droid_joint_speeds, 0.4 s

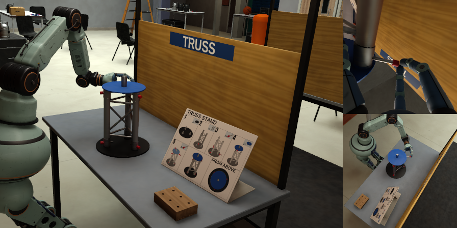R joints -22 41 111 -104 87 78, 542 -24 1001, 59 -81 -3, 80 58 15, 71, tips 0 -112 128, 8 4 147, -9 5 147. Torso joints 258. Base. Camera -665 -1384 1484, 70 63 -33, 68 -73 6

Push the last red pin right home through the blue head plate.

[0.00, -0.01, 0.00, 0.01, -0.02, -0.03, 0.68, 0.000, 0.065, 0.022, -0.029, -0.017, -0.023, 0.029, -0.016, -0.021, 0.000, 0.000, 0.000, 0.000]
